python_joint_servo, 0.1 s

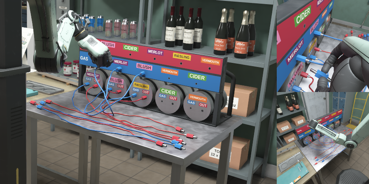R joints -30 16 101 -43 -108 113, 609 125 186, 44 7 -89, -1 -100 -8, 2, tips 22 40 128, 24 69 131, 8 54 76, -14 52 67. Torso joints 758. Base. Camera -860 -985 558, 82 51 -25, 54 -84 7
arm.servo_j([-0.515, 0.284, 1.754, -0.748, -1.891, 1.971])
arm.gripper.move(0.002)
arm.move_thumb(0.022, 0.040, 0.128)
arm.move_index(0.024, 0.069, 0.131)
arm.move_middle(0.008, 0.054, 0.076)
arm.move_ring(-0.014, 0.052, 0.067)
torso.move(0.758)
base.move(0.000, 0.000, 0.000)

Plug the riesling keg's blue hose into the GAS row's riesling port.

arm.servo_j([-0.576, 0.347, 1.692, -0.703, -1.901, 1.989])
arm.gripper.move(0.000)
arm.move_thumb(0.025, 0.051, 0.124)
arm.move_index(0.026, 0.058, 0.125)
